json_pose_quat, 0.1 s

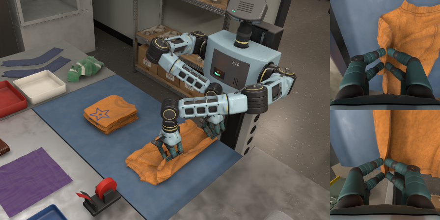R 274 83 40, 0 18 -98, -1 -98 -18, 0, tips 19 -10 128, 19 6 127, -19 9 128, -19 -8 128. L 564 79 95, 0 11 -99, -2 -99 -11, 0, tips 19 10 129, 19 -6 128, -19 -8 129, -19 7 129. Base. Camera 1254 651 994, -59 -53 -60, -70 71 7
{"right": {"position": [0.274, 0.083, 0.040], "rotation": [0.093, -0.996, 0.003, 0.001], "gripper": 0.000, "thumb": [0.019, -0.010, 0.128], "index": [0.019, 0.006, 0.127], "middle": [-0.019, 0.009, 0.128], "ring": [-0.019, -0.008, 0.128]}, "left": {"position": [0.564, 0.079, 0.095], "rotation": [0.053, -0.999, 0.008, 0.002], "gripper": 0.000, "thumb": [0.019, 0.010, 0.129], "index": [0.019, -0.006, 0.128], "middle": [-0.019, -0.008, 0.129], "ring": [-0.019, 0.007, 0.129]}, "base": [0.000, 0.000, 0.000]}

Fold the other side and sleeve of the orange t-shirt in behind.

{"right": {"position": [0.273, 0.077, 0.041], "rotation": [0.110, -0.994, 0.003, 0.001], "thumb": [0.019, 0.012, 0.115], "index": [0.019, -0.024, 0.105], "middle": [-0.019, -0.024, 0.105], "ring": [-0.019, 0.025, 0.104]}, "left": {"position": [0.564, 0.064, 0.092], "rotation": [0.067, -0.997, 0.030, 0.000], "thumb": [0.019, -0.013, 0.115], "index": [0.019, 0.026, 0.103], "middle": [-0.019, 0.026, 0.103], "ring": [-0.019, -0.027, 0.103]}}
